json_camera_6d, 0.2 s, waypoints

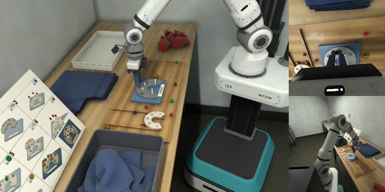R -29 -65 1137, 6 78 62, 22 -61 76, 11. Base. Camera 721, -6 -78 -62
{"arm": {"position": [-0.029, -0.065, 1.137], "rotation": [-0.974, -0.088, 0.208, 0.218, -0.615, 0.758], "gripper": 0.011}, "base": [0.000, 0.000, 0.000]}

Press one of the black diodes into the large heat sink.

{"arm": {"position": [-0.022, -0.061, 1.150], "rotation": [-0.974, -0.086, 0.209, 0.217, -0.618, 0.756], "gripper": 0.000}, "base": [0.000, 0.000, -0.001]}
